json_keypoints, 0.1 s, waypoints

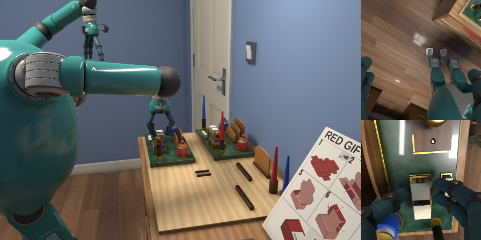R 478 -71 77, -3 0 -100, -88 48 2, 34, tips 0 -26 145, 12 25 147, -12 25 147. L 358 254 383, 0 -1 -100, 0 -100 1, 126, tips 0 75 145, 12 -74 147, -12 -74 147. Base. Camera -181 -1047 507, 59 75 -31, 78 -62 -3
{"right": {"points": [480.9, -71.5, 196.7, 501.6, -84.4, 76.1, 454.2, -58.6, 77.3], "thumb": [0.0, -25.8, 145.3], "index": [11.5, 25.2, 146.6], "middle": [-11.5, 25.1, 146.6]}, "left": {"points": [358.4, 254.5, 503.2, 358.0, 180.5, 383.8, 358.0, 326.6, 382.6], "thumb": [0.0, 75.1, 145.4], "index": [11.5, -74.1, 146.5], "middle": [-11.5, -74.1, 146.5]}, "base": [0.0, 0.0, 0.000]}

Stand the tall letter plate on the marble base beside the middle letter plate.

{"right": {"points": [480.2, -70.7, 224.5, 501.3, -84.2, 104.2, 454.8, -58.7, 104.9], "thumb": [0.0, -25.2, 145.3], "index": [11.5, 23.9, 146.6], "middle": [-11.5, 25.3, 146.6]}, "left": {"points": [357.7, 253.4, 502.3, 357.8, 180.4, 382.3, 357.6, 326.5, 382.3]}, "base": [0.2, 0.5, 0.000]}
